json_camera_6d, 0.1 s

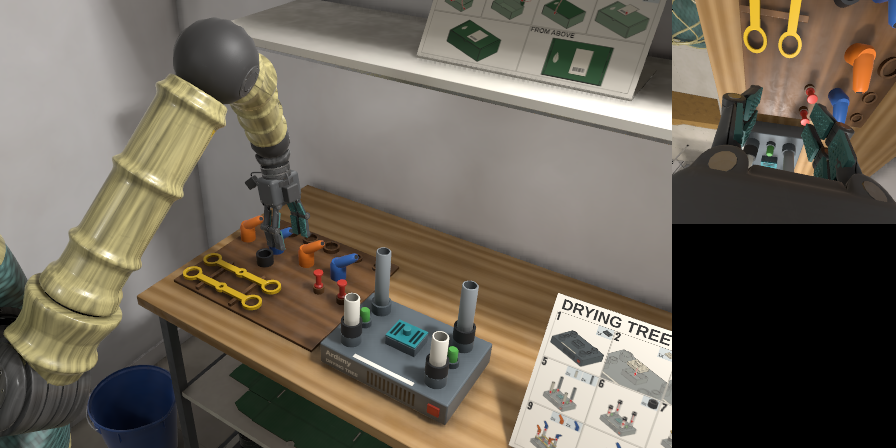R -109 25 1436, 14 90 41, 70 -38 61, 64. Camera 988, 0 -84 -54
{"arm": {"position": [-0.109, 0.025, 1.436], "rotation": [-0.702, -0.202, 0.683, 0.699, -0.380, 0.605], "gripper": 0.064}}

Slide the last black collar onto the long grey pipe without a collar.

{"arm": {"position": [-0.134, 0.017, 1.476], "rotation": [-0.870, -0.048, 0.491, 0.452, -0.477, 0.754], "gripper": 0.064}}
